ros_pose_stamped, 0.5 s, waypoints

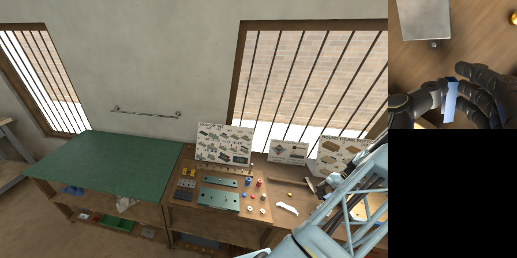R 355 -665 70, 5 10 -99, 96 26 7, 8, tips 0 -16 176, 30 12 177, 0 16 178, -30 15 178. Base. Head -12 33. Camera 27 184 870, 82 -18 -55, -21 -98 0
pose: {position: {x: 0.3548, y: -0.6649, z: 0.0704}, orientation: {x: -0.606, y: -0.794, z: -0.054, w: 0.010}}
gripper: {position: 0.0084}
thumb: {thumb_x: 0.0000, thumb_y: -0.0158, thumb_z: 0.1756}
index: {index_x: 0.0303, index_y: 0.0117, index_z: 0.1771}
middle: {middle_x: 0.0000, middle_y: 0.0159, middle_z: 0.1783}
ring: {ring_x: -0.0303, ring_y: 0.0147, ring_z: 0.1778}
base: {forward: 0.0000, left: 0.0000, turn_left: 0.000}
head: {pan: -0.212, tilt: 0.584}

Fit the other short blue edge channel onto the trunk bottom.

pose: {position: {x: 0.3455, y: -0.6829, z: 0.0673}, orientation: {x: -0.607, y: -0.793, z: -0.049, w: 0.020}}
gripper: {position: 0.0000}
thumb: {thumb_x: 0.0000, thumb_y: -0.0123, thumb_z: 0.1744}
index: {index_x: 0.0303, index_y: 0.0116, index_z: 0.1768}
middle: {middle_x: 0.0000, middle_y: 0.0080, middle_z: 0.1753}
ring: {ring_x: -0.0303, ring_y: 0.0131, ring_z: 0.1767}
